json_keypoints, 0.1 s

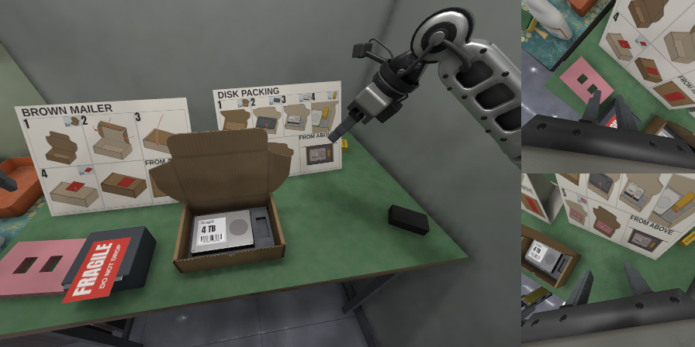R 507 -200 239, 31 33 -89, 74 -68 0, 56. L 350 436 233, 27 20 -94, 58 -82 -1, 26. Base. Camera 123 -3 462, 74 -2 -67, -3 -100 0
{"right": {"points": [470.7, -239.4, 346.4, 479.5, -173.8, 239.3, 535.4, -225.2, 239.3]}, "left": {"points": [316.5, 411.4, 345.8, 362.9, 416.8, 232.9, 336.1, 454.4, 233.1]}, "base": [0.0, 0.0, 0.000]}

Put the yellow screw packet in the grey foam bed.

{"right": {"points": [471.7, -239.2, 346.1, 480.5, -173.7, 239.0, 536.4, -225.1, 239.1]}, "left": {"points": [316.7, 411.7, 345.7, 363.0, 417.0, 232.7, 336.2, 454.6, 232.9]}, "base": [25.4, 1.6, 0.109]}
